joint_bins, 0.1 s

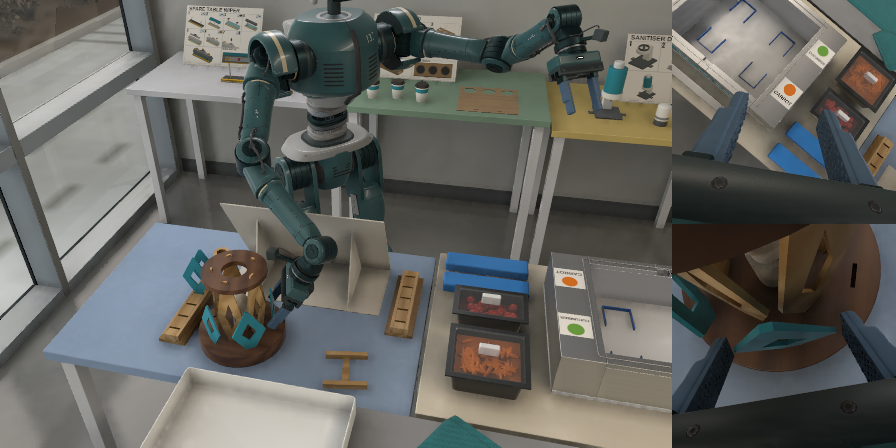R joints 59 34 -79 44 -130 91 132, 499 -460 83, -27 -50 -82, -89 45 2, 90. L joints 88 26 -44 55 -123 84 3, 710 251 513, 62 -17 -77, -26 -97 1, 58. Torso joints 494. Base. Camera 1517 -867 1055, -72 41 -56, 51 86 -2

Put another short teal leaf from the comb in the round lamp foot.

131 129 128 134 128 134 130 208 128 128 128 128 128 128 128 134 128 128 128 128
